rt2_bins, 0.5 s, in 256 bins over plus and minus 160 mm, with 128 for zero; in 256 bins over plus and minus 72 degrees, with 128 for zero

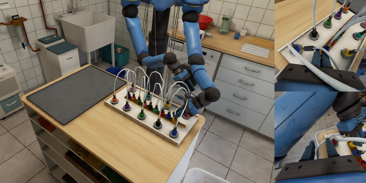R 576 258 147, 34 66 -67, 89 -46 0, 38. L 721 189 74, 8 -70 -71, -99 -14 2, 8. Base. Camera 1554 90 820, -79 -12 -60, -18 98 5

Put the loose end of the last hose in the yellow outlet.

0 129 130 120 128 128 128 238 128 128 128 128 128 128 231 128 128 128
